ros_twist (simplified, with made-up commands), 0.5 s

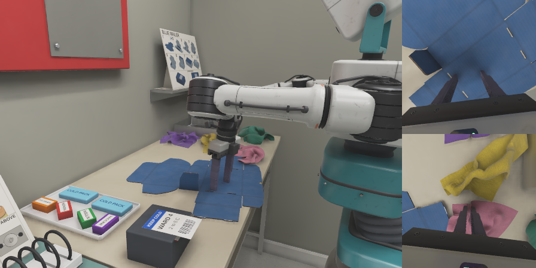R 602 -344 14, 9 -1 -100, -11 -99 0, 12. L 451 14 16, 7 -1 -100, -12 -99 0, 70. Base. Camera 74 784 429, 50 -83 -27, -85 -52 3

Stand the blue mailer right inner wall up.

right_twist: {linear: {x: -0.006, y: -0.015, z: 0.014}, angular: {x: 0.00, y: 0.00, z: -0.01}}
right_gripper: {position: 0.005}
left_twist: {linear: {x: 0.000, y: 0.000, z: 0.000}, angular: {x: 0.00, y: 0.00, z: 0.00}}
left_gripper: {position: 0.070}
cmd_vel: {linear: {x: 0.000, y: 0.000}, angular: {z: 0.000}}
